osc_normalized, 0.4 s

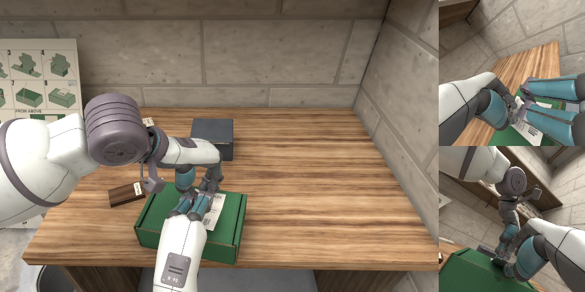R 527 -39 935, 85 6 -53, 53 -5 84, 28, tips 21 31 153, 30 80 154, 5 80 154. L 606 -26 914, 4 -3 -100, -80 60 -5, 8, tips 20 -44 153, 31 -72 155, 5 -71 155. Base. Camera 236 -166 1379, 73 20 -65, 25 -97 -1

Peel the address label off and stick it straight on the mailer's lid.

[-0.018, -0.001, 0.000, 0.000, 0.000, 0.000, 0.61, 0.003, 0.014, 0.000, 0.000, 0.000, 0.000, 0.000, 0.000, 0.000, 0.000, 0.000, 0.000, 0.000, 0.000, 0.000, 1.00, 0.010, -0.037, -0.011, 0.001, 0.029, -0.012, 0.006, 0.020, -0.007, 0.000, 0.000, 0.000]
